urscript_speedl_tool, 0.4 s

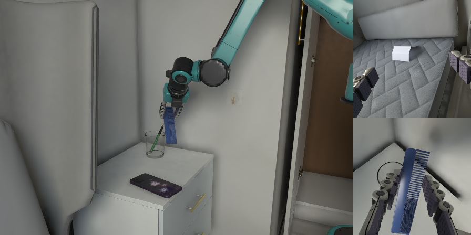R -25 287 1159, -18 71 68, 98 8 18, 39. L 399 72 404, -94 29 -15, -11 14 98, 116. Camera 468, 0 25 97, 100 -1 0

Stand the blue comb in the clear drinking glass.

speedl(in_tool([0.112, -0.076, 0.002, 0.22, 0.64, -0.23]), a=5) # right
rq_move(182) # right
speedl(in_tool([0.000, 0.000, 0.000, 0.00, 0.00, 0.00]), a=5) # left
rq_move(0) # left
